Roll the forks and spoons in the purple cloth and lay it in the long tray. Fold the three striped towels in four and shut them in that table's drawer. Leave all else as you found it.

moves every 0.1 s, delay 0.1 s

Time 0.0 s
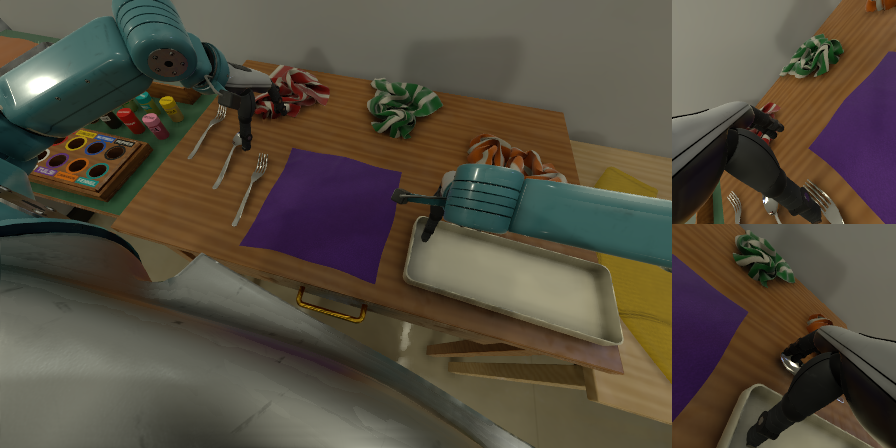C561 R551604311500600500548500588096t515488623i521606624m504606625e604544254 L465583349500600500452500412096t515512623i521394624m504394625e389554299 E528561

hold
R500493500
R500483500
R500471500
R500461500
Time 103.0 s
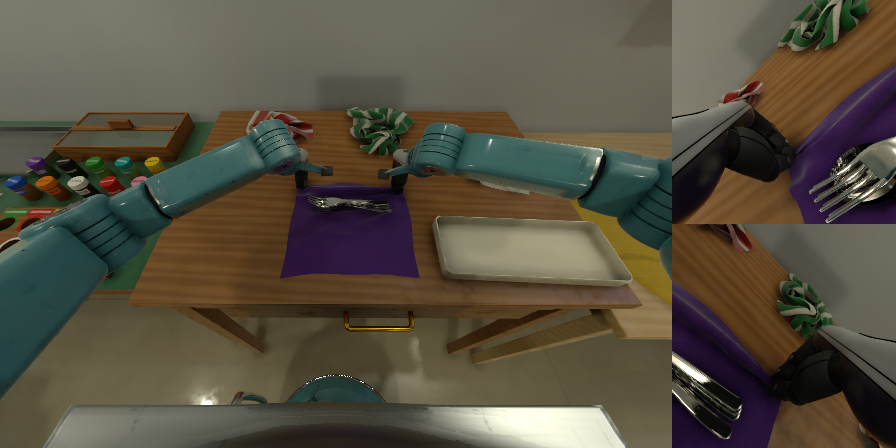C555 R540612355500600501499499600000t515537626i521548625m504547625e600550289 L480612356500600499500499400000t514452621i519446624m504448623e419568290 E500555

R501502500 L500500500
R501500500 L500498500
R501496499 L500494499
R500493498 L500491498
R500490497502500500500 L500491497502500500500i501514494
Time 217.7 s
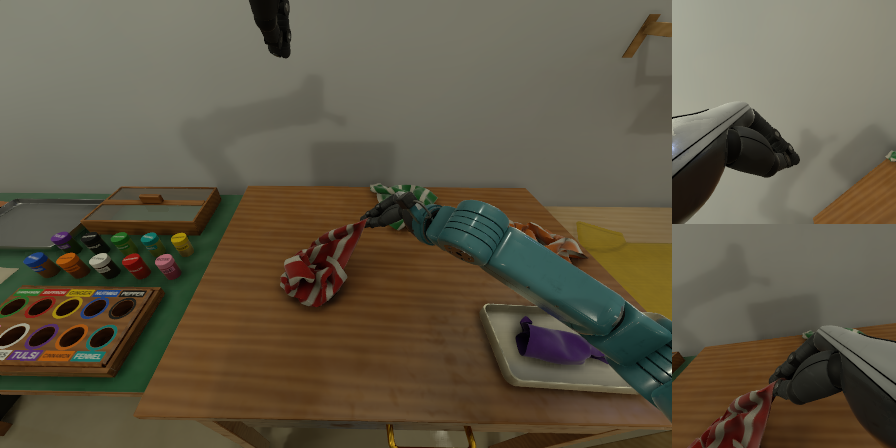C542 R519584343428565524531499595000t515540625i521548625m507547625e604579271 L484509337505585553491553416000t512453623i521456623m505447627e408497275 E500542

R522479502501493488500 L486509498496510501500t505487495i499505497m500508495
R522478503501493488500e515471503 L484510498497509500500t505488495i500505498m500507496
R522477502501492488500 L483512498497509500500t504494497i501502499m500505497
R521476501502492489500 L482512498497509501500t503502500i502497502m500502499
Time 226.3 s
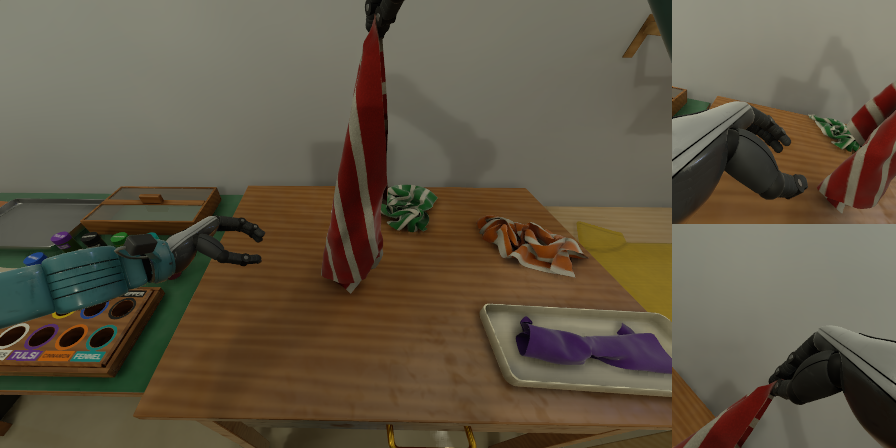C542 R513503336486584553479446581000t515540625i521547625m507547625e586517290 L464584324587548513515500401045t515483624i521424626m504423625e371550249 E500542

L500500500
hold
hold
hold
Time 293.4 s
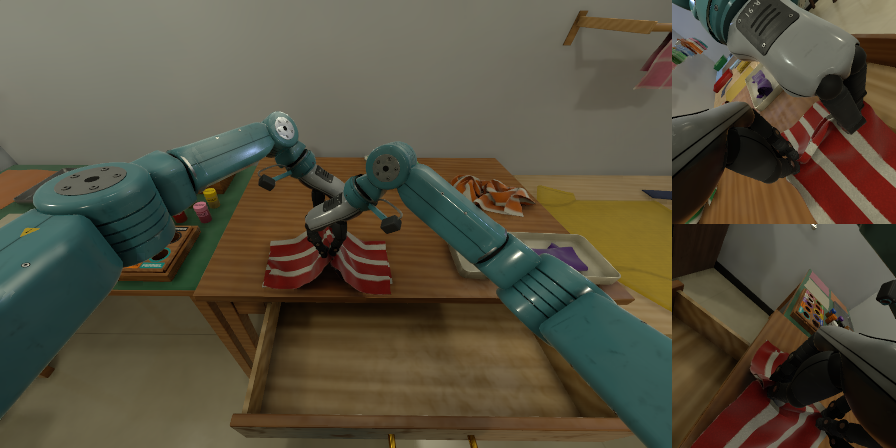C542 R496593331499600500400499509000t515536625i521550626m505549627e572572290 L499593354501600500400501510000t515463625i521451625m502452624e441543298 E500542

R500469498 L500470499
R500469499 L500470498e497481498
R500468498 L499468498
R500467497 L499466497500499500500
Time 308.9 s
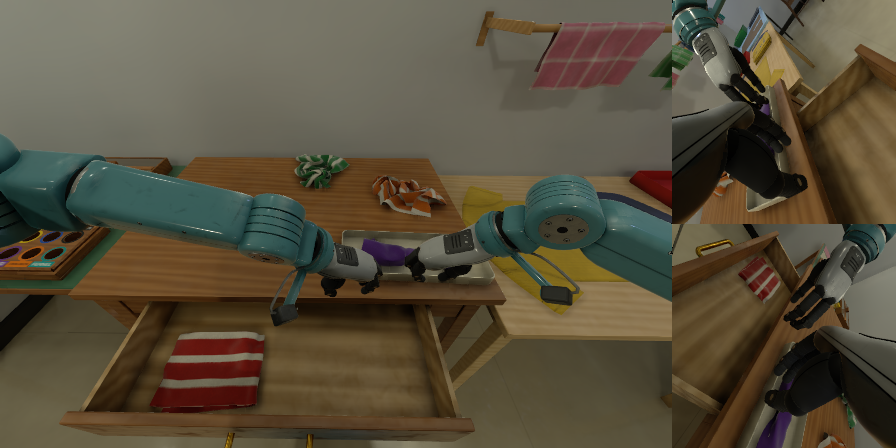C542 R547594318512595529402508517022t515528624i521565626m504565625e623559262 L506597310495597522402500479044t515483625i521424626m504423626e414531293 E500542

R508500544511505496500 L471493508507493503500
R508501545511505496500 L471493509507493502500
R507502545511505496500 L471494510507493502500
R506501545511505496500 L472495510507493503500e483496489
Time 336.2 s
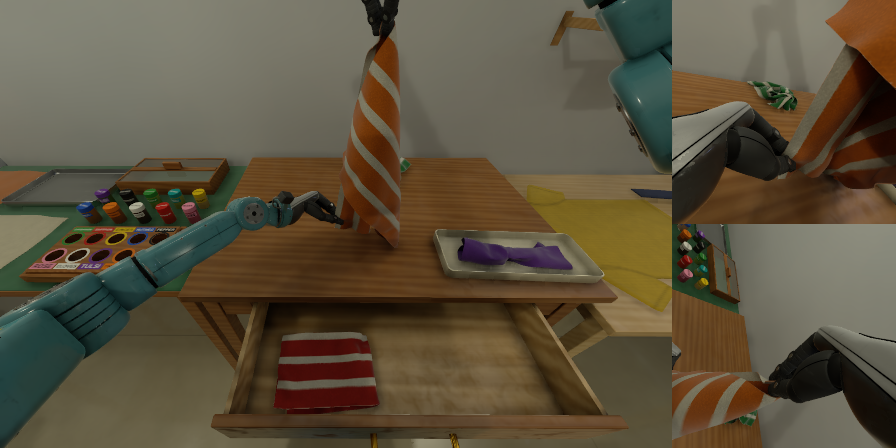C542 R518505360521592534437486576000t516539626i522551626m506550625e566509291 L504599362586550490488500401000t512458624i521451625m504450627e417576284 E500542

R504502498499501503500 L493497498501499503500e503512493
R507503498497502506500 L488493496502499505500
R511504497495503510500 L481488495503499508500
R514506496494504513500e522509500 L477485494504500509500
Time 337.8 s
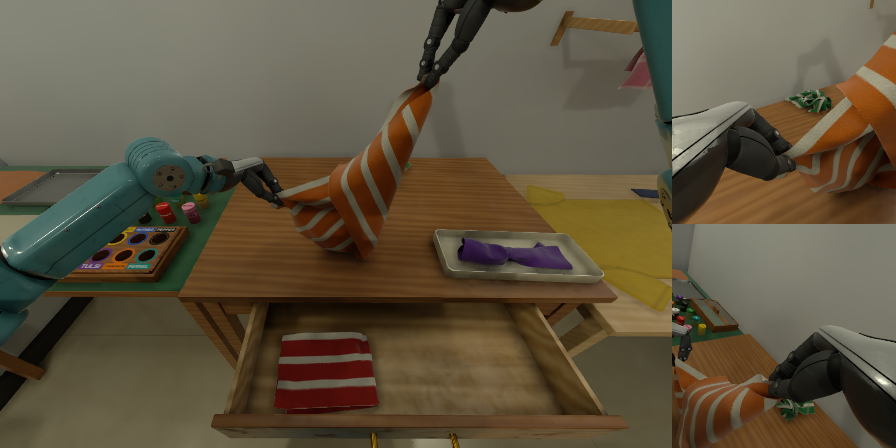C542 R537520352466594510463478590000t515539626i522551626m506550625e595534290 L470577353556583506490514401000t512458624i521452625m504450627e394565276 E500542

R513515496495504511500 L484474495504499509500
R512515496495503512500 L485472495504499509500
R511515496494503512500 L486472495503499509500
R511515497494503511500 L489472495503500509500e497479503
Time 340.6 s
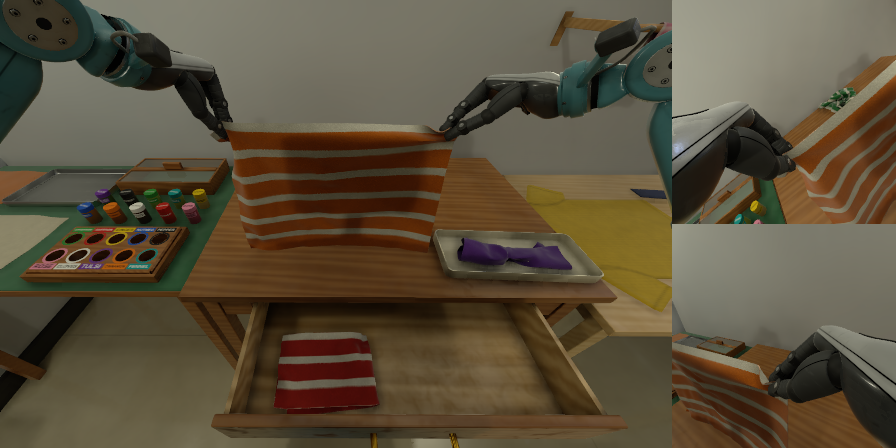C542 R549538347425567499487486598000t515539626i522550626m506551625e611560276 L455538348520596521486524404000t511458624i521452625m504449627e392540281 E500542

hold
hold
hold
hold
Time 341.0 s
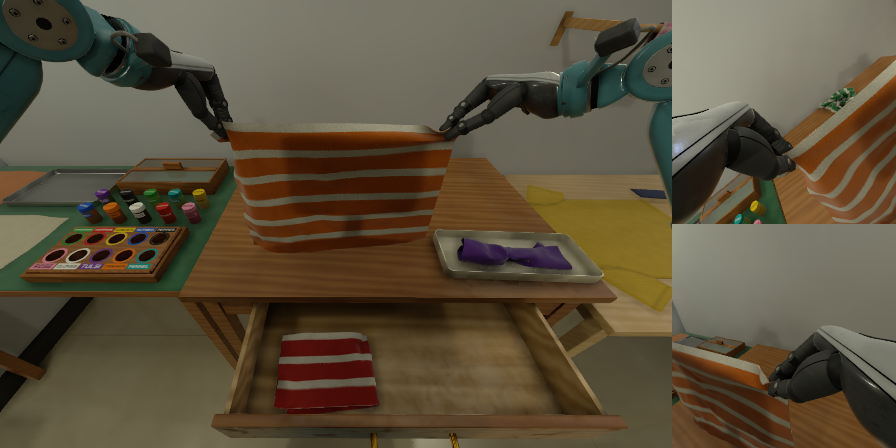C542 R549538347425567499487486598000t515539626i522550626m506551625e611560276 L455538348520596521486524404000t511458624i521452625m504449627e392540281 E500542

hold
hold
hold
hold
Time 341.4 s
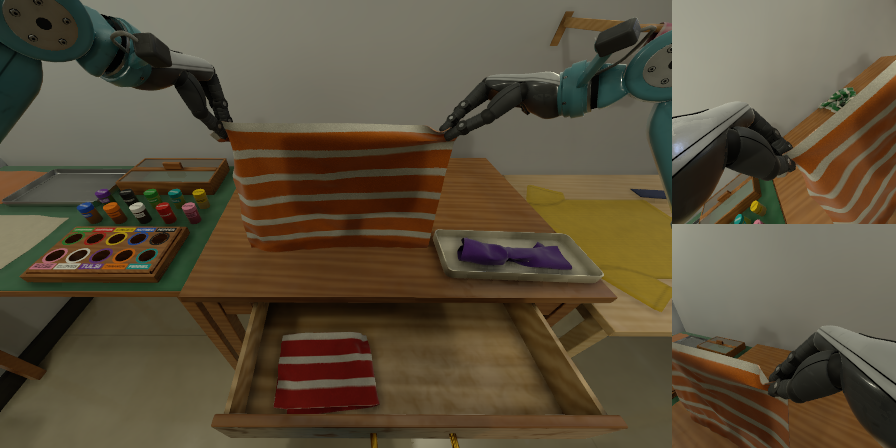C542 R549538347425567499487486598000t515539626i522550626m506551625e611560276 L455538348520596521486524404000t511458624i521452625m504449627e392540281 E500542

hold
hold
hold
hold
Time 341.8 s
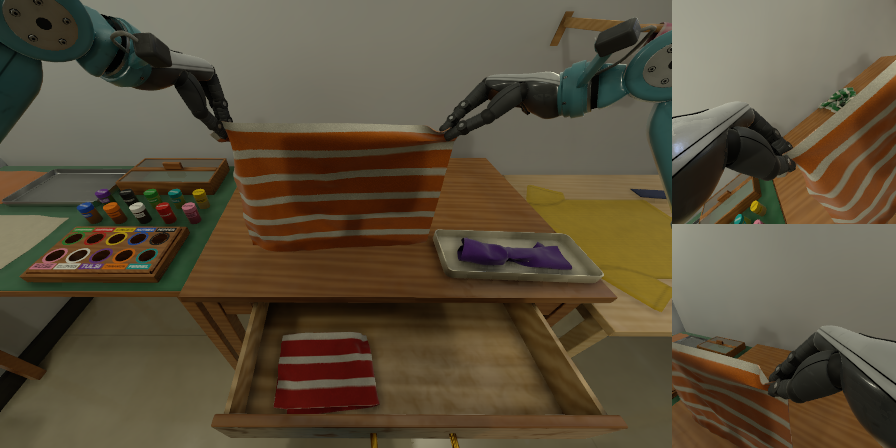C542 R549538347425567499487486598000t515539626i522550626m506551625e611560276 L455538348520596521486524404000t511458624i521452625m504449627e392540281 E500542

hold
hold
hold
hold
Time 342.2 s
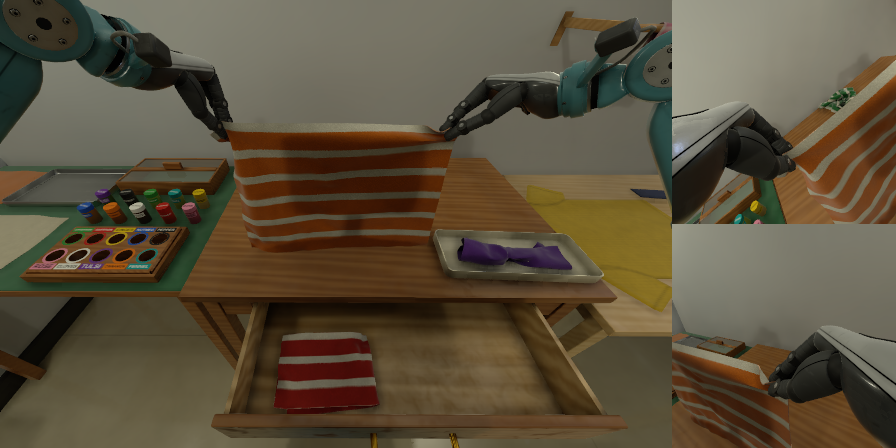C542 R549538347425567499487486598000t515539626i522550626m506551625e611560276 L455538348520596521486524404000t511458624i521452625m504449627e392540281 E500542

hold
hold
hold
hold
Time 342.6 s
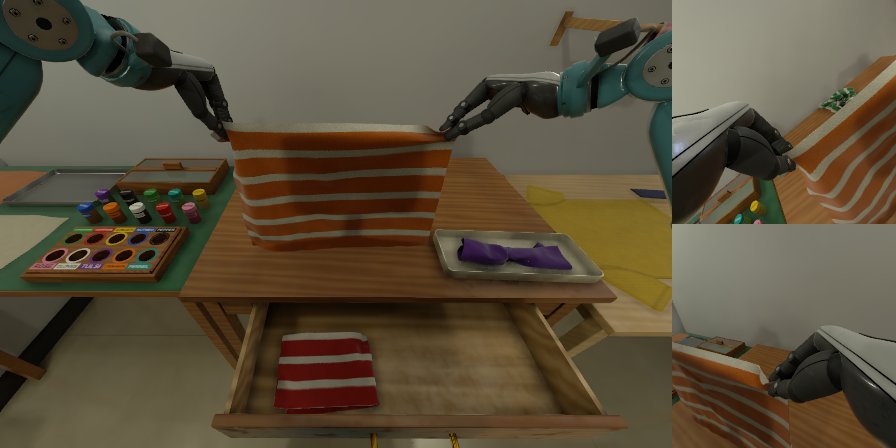C542 R549538347425567499487486598000t515539626i522550626m506551625e611560276 L455538348520596521486524404000t511458624i521452625m504449627e392540281 E500542

hold
hold
hold
hold
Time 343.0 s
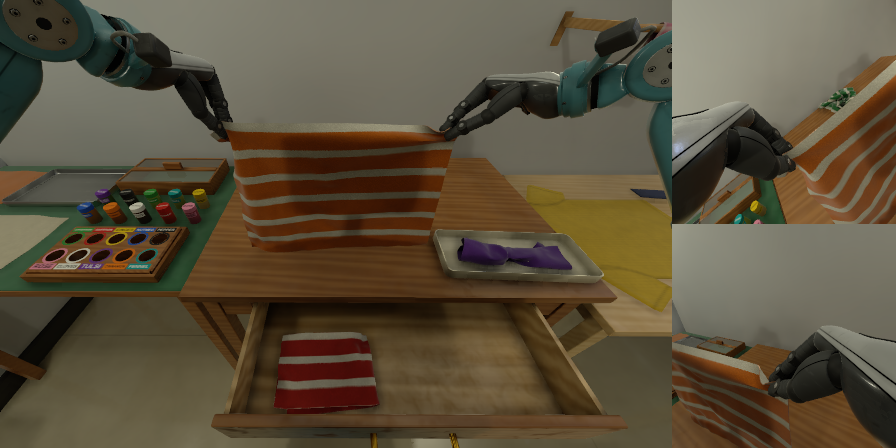C542 R549538347425567499487486598000t515539626i522550626m506551625e611560276 L455538348520596521486524404000t511458624i521452625m504449627e392540281 E500542

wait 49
R499500499 L500499499
R498500496 L499500496499500500500
R496500491 L497500491498501499500
R493500486499500500500 L494500486497501499500
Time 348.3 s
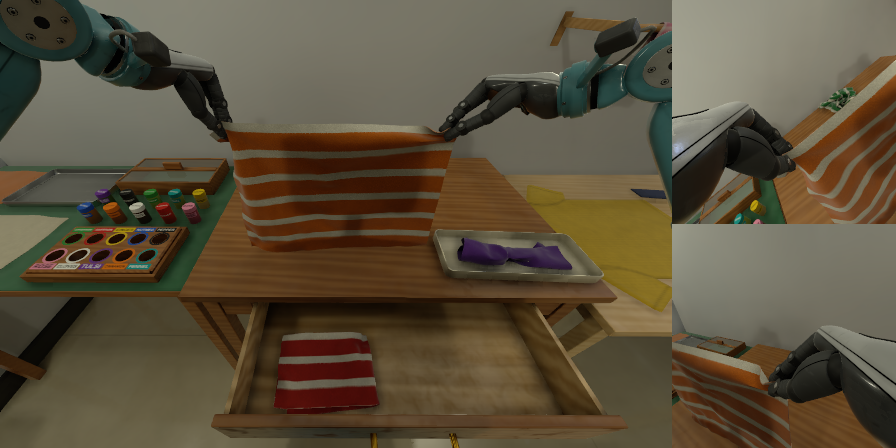C542 R548538346425567499487486598000t515539626i522550626m506551625e611560275 L455538347520596521486524404000t511458624i521452625m504449627e392540280 E500542

R491501482 L493500482497501500500
R492501480498500500500 L494501481496502500500
R493501480 L495501481496502499500
R494501480 L495501481496501499500
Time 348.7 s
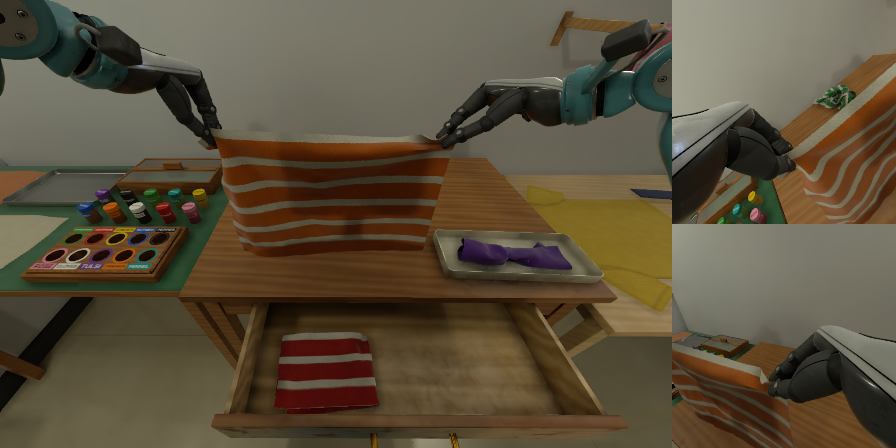C542 R545539339426567498487488598000t515539626i522550626m506551625e613561273 L453538340522596516484520403000t511458624i521452625m504449627e389540277 E500542

R495501480499500500500 L496502480496501500500
R498502480 L498503480497501500500
R500504480e511500487 L499504480498501500500
R500506479 L500506479498501500500e490499489
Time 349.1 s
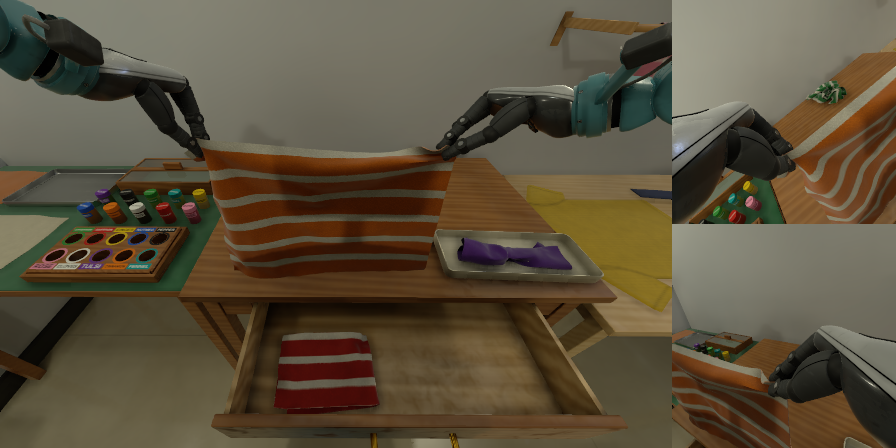C542 R543539331426567498487489599000t515539626i522550626m506551625e617562269 L451539332523597511483515403000t511458624i521452625m504449627e385540274 E500542

R500508479 L500507479
R500509480 L500509480
R500511482 L500511482
R500513485 L500512485
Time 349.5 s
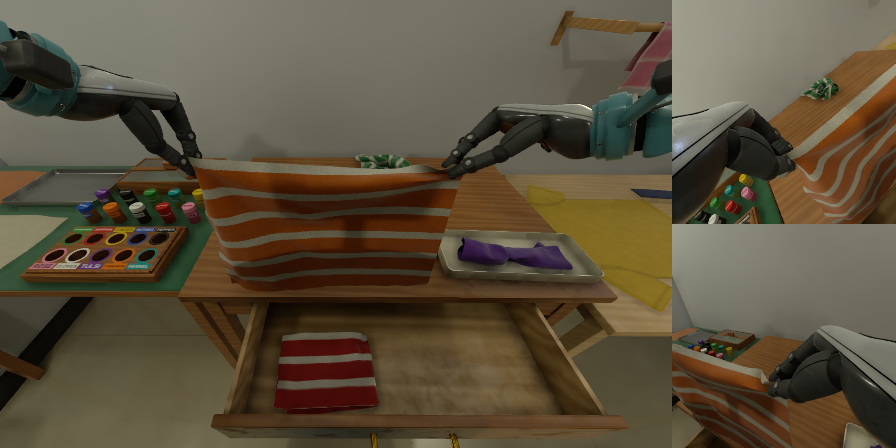C542 R543542322425567498487489599000t515539626i522550626m506551625e621563262 L451542323523597510482514403000t511458624i521452625m504449627e381541269 E500542

R500514488 L500514488
R500517491 L500517491
R500519493499500500500 L500519493
R500516495 L500516496
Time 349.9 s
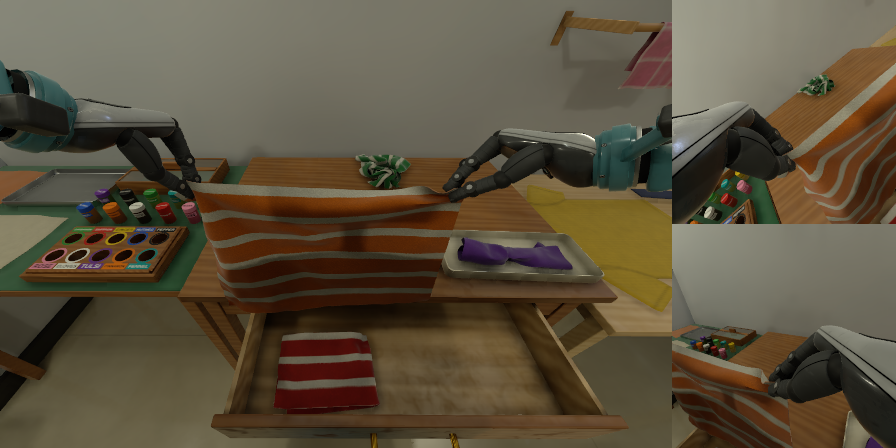C542 R543548317425567498487489599000t515539626i522550626m506551625e625566255 L451548317523597510482514403000t511458624i521452625m504449627e378543264 E500542

R500511498 L500511498
R500506499 L500506499
hold
hold
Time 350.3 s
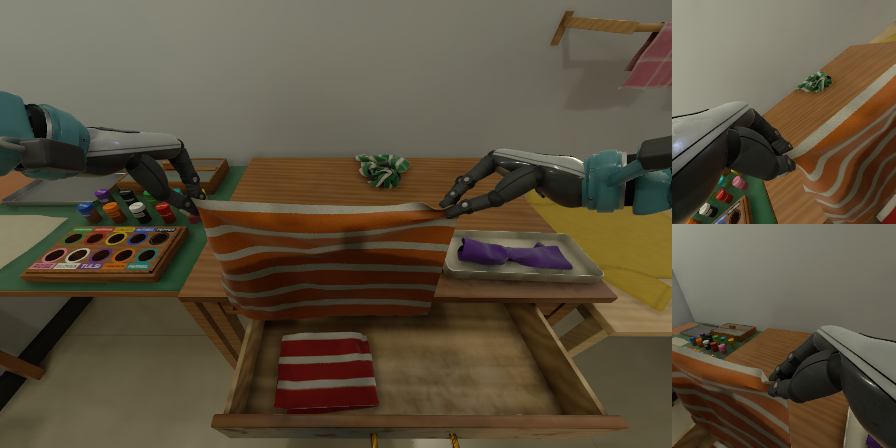C542 R543553315425567497487490599000t515539626i522550626m506551625e626567251 L451553316523597509482514403000t511458624i521452625m504449627e376545262 E500542

hold
R500502506 L500502505
R500504512 L500504511500499501500
R500507518 L500507519500498501500
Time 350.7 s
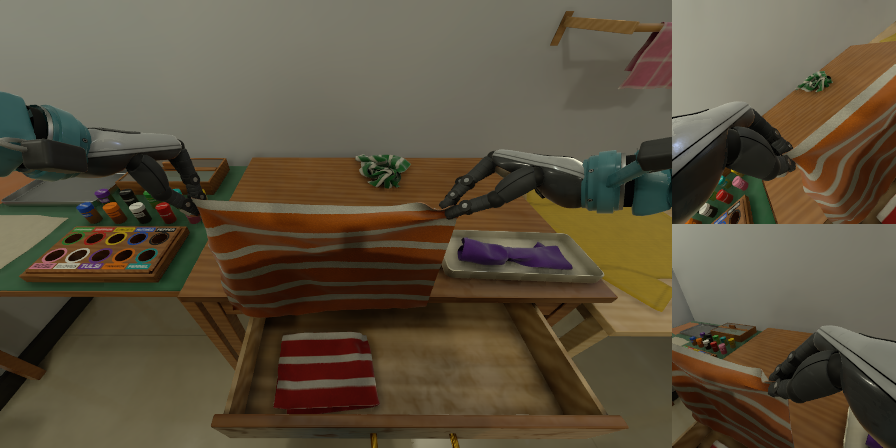C542 R543554316425567497487490599000t515539626i522550626m506551625e625568252 L451553317523597509482514403000t511458624i521452625m504449627e377545262 E500542

R500508522 L500508523501498502500
R500509525 L500509524501498502500
R500510525 L500510524
R500511524 L500511524501499501500
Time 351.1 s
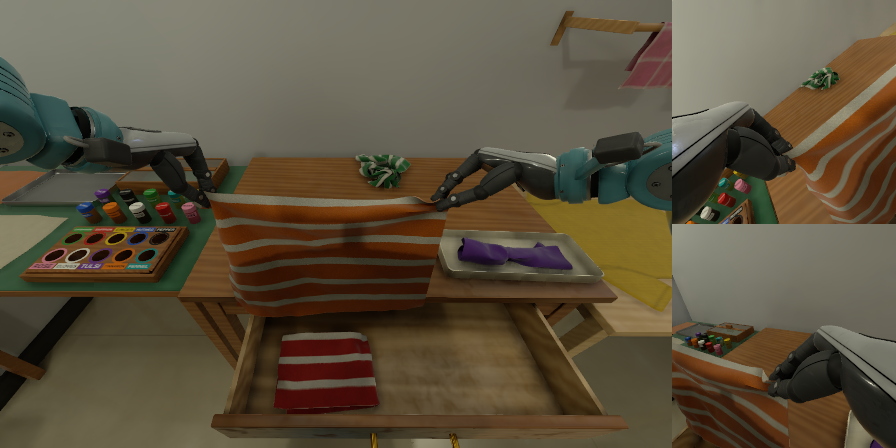C542 R543557325425567497487490599000t515539626i522550626m506551625e621570257 L451557325520597510484514402000t511458624i521452625m504449627e380547266 E500542

R500511523501500500500 L501511523501499501500
R501512523 L501512523
R501513523501500500500 L500513523501499500500
R500514522502501500500 L500513522
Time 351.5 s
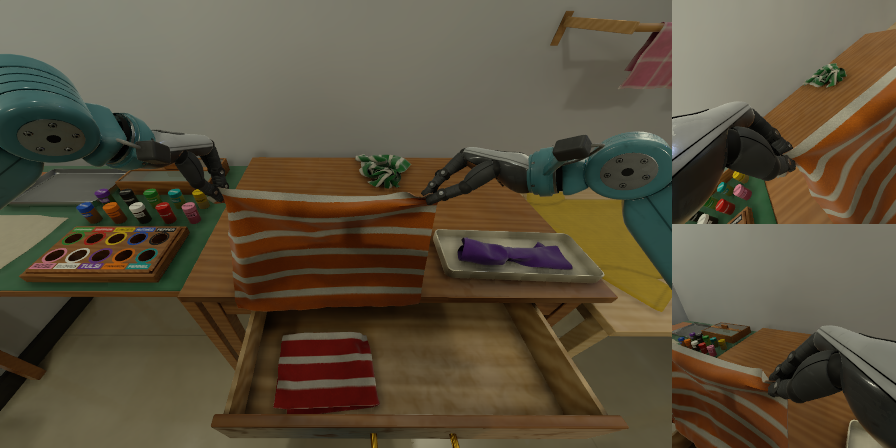C542 R543562335425567497487489599000t515539626i522550626m506551625e617573262 L452561335519598511485514402000t511458624i521452625m504449627e383550270 E500542

R500513522 L500514521502500500500
R500514522501500500500 L500514522
R500514522501500500500 L500514522502500500500
R500515522 L500515522e506504505
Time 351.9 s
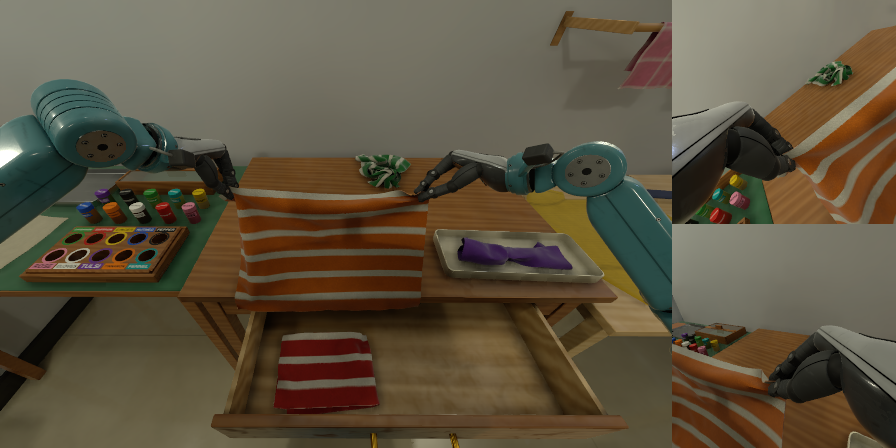C542 R543567344425566498487488598000t515539626i522550626m506551625e613575265 L452567345519597513485516402000t511458624i521452625m504449627e386553273 E500542

R501514522502501500500 L500515522502500500500
R500514522 L500513522
R500513522502500500500 L500513522502500499500
R500513522502500500500 L500513523503500499500
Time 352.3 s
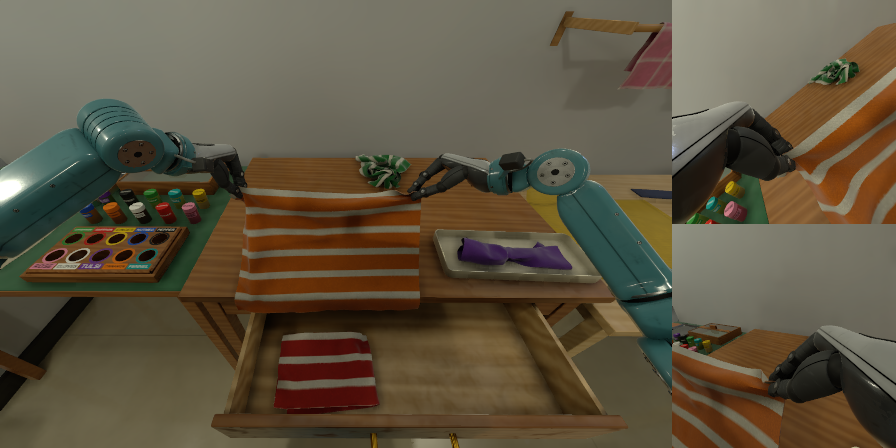C542 R543574354425566500487486598000t515539626i522550626m506551625e607577269 L452574355519597514485517403000t511458624i521452625m504449627e389556275 E500542

R500513522503500500500 L500513522
R500513523 L500513522502499500500
R500513523502501501500 L500513523503499500500
R500513523502501501500 L500513523503500500500
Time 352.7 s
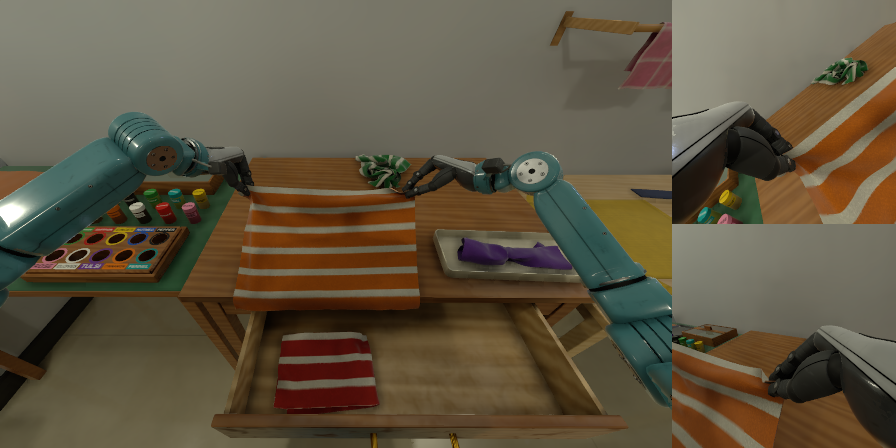C542 R543579363425566501486483598000t515539626i522550626m506551625e601578274 L452579364520596517486520403000t511458624i521452625m504449627e393558278 E500542

R501512522503501500500 L500512521
R501509517 L500509516502500500500
R500506511501500500500 L500506511
R500503505 L500503506
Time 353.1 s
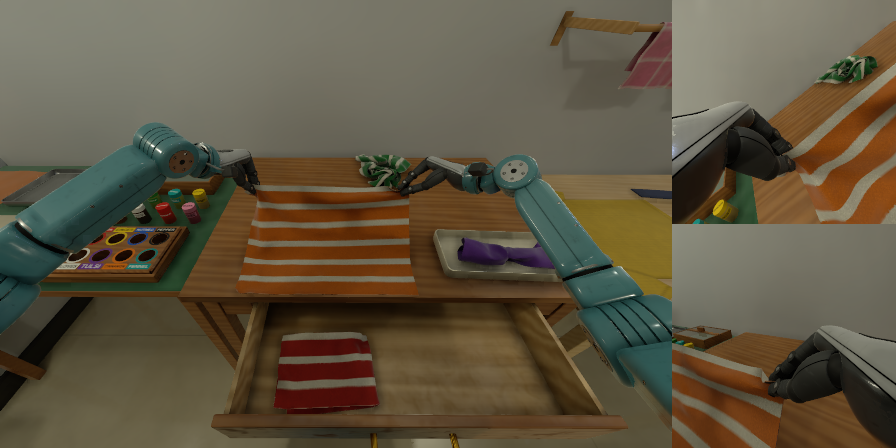C542 R543584372425565504487480597000t515539626i522550626m506551625e595577279 L452584373520596520486523404000t511458624i521452625m504449627e398560281 E500542

hold
hold
hold
hold
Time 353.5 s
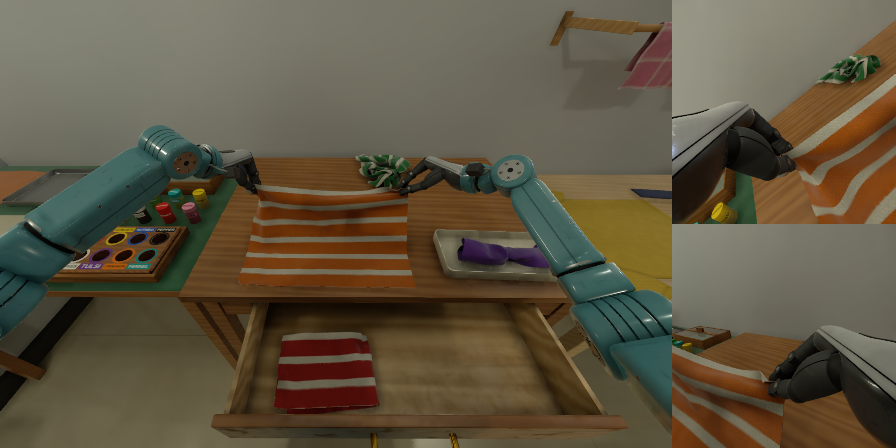C542 R543585374424565504487479597000t515539626i522550626m506551625e594577280 L452585375520596521486524404000t511458624i521452625m504449627e399561282 E500542

hold
R501500501
hold
hold
hold
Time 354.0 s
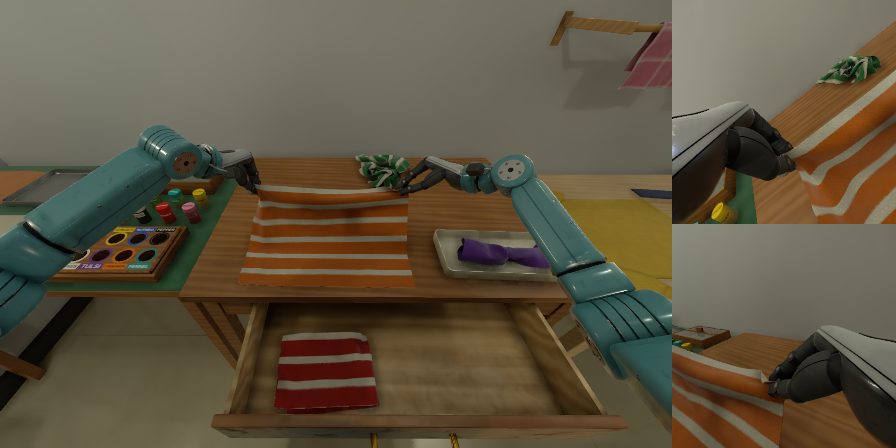C542 R544585374424565504487479597000t515539626i522550626m506551625e594576280 L452585375520596521486524404000t511458624i521452625m504449627e399561282 E500542

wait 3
R500500495501500500500 L500500495501500500500
R500500489 L500500489
R500500482501500499500 L499500483501500500500
R499500478502500499500 L500501479502500499500
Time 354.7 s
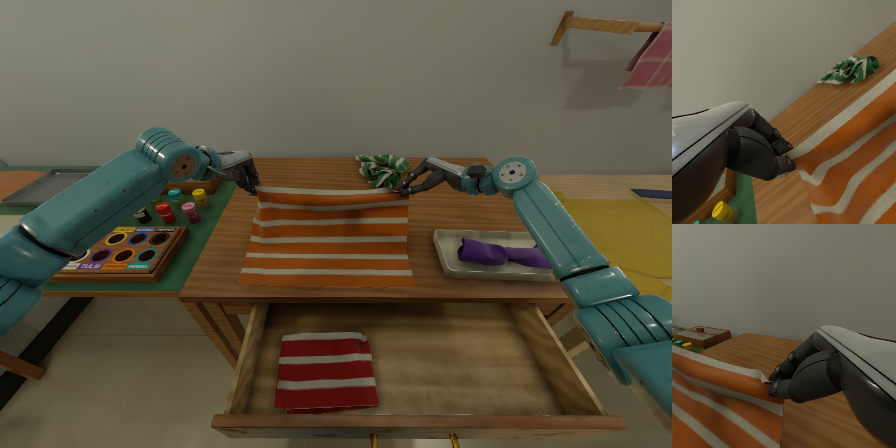C542 R544585372425566504487479597000t515539626i522550626m506551625e596578278 L452585372520595522486525404000t511458624i521452625m504449627e397561280 E500542

R499501476502500500500 L500502477
R499502475502500500500 L500502477502500500500e484501485
R500503476502500500500 L499503478502500500500
R500506477502500500500 L500506478502500500500
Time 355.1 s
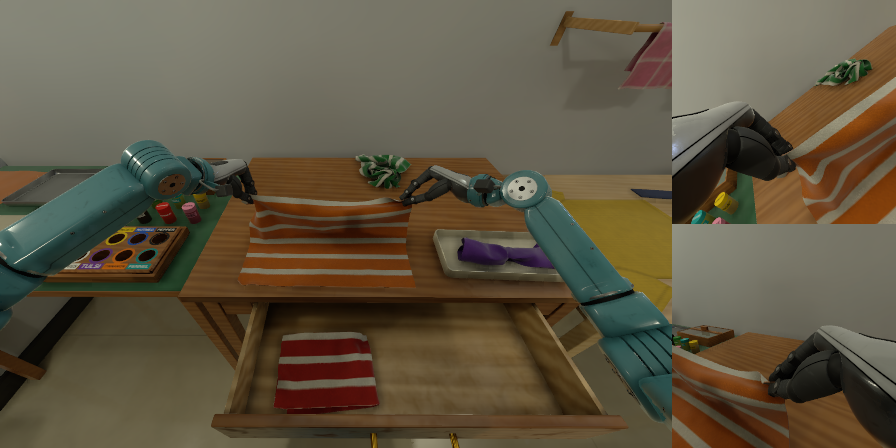C542 R543585362425566507487476596000t515539626i522550626m506551625e602582270 L452585363521595525486528405000t511458624i521452625m504449627e391563275 E500542

R499509478502500500500 L500509478502500499500
R499512478502500499500 L500512479503500499500
R500513479502500500500e511506480 L499514480503500500500
R500515480502500500500e511505479 L500515480503500500500
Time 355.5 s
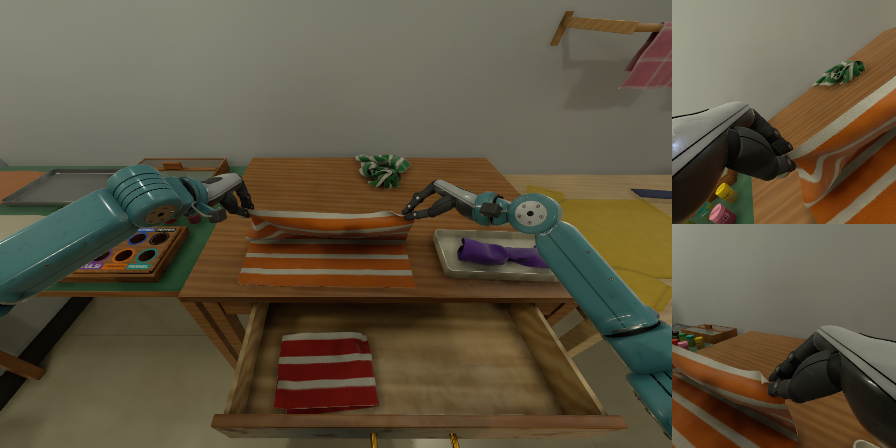C542 R543589353426567509488473595000t515539626i522550626m506551625e607586261 L452589354522593528486532406000t511458624i521453625m504449627e386565268 E500542

R499516481502499500500 L500515481502500500500
R499515481503499500500 L500516482503500499500
R500516482503500500500 L500516483503500499500
R500518482503500500500 L499518483503500499500
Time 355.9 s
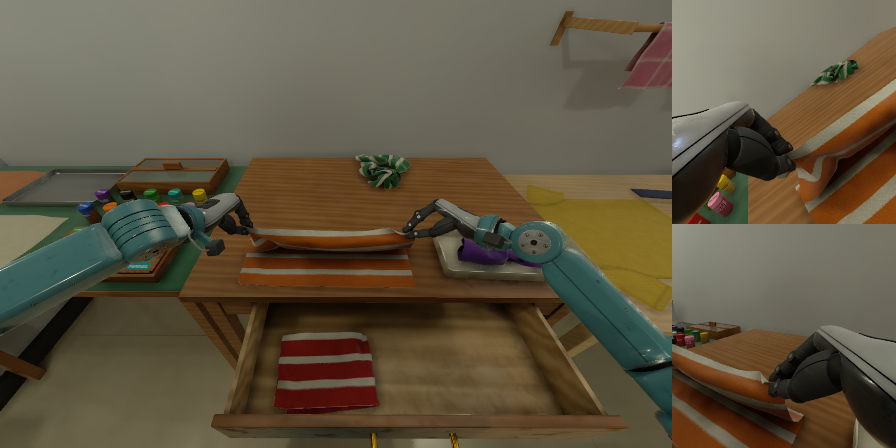C542 R543595344426566512487469594000t515539626i522550626m506551625e611589252 L451595346522592532487536408000t511458624i521453625m504449627e382568260 E500542

R500519483503500499500 L499519484503500500500
R500519484503500499500 L500520485504500500500
R500519486503500500500 L500520486504500499500
R500520487503500500500 L500520487503500499500
